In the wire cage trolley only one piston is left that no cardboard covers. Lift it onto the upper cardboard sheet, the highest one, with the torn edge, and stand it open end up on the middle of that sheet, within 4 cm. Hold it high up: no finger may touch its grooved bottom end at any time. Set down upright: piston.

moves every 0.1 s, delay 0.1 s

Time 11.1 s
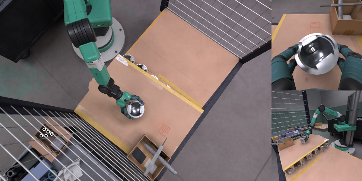C579 R496765271561564454440500420094t519445647i518555647m482556647r482445647e442664342

Rt500496500i500503500m500503500r500496500
R500501500t500489500i500509500m500509500r500490500
Ri500511500m500511500r500489500
Ri500506500m500505500r500494500
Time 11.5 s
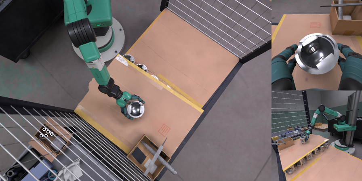C579 R496765271561564454440499420111t518436647i518563647m482564647r482438647e442664342

Rt500499500
Ri500498500
hold
R498497502t500493500i500507500m500508500r500492500
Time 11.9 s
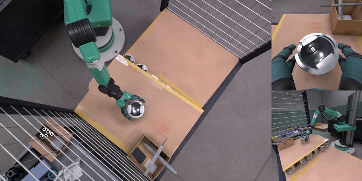C579 R496765271561564454440499420117t518433647i518566647m482566647r482434647e442664342

R494493505
R488486509
R482479513
R478470517
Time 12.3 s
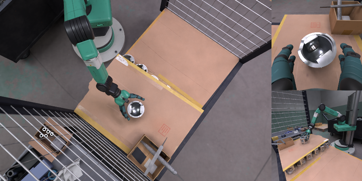C579 R493762273561564454440499420126t518426647i518574647m482574647r482426647e441661343

R475462519
R475459519
R477461517
R483469514
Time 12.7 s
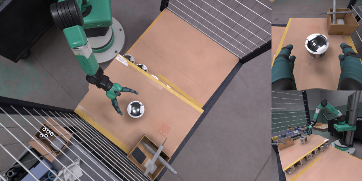C579 R484749280561564453440499420126t518426647i518574647m482574647r482426647e434647351

R487476510
R493485506
hold
R499499500
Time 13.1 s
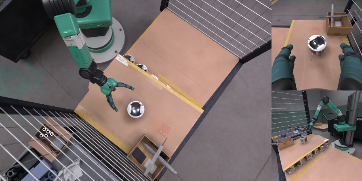C579 R479738284561564453440499420126t518426647i518574647m482574647r482426647e429638358

hold
hold
hold
hold
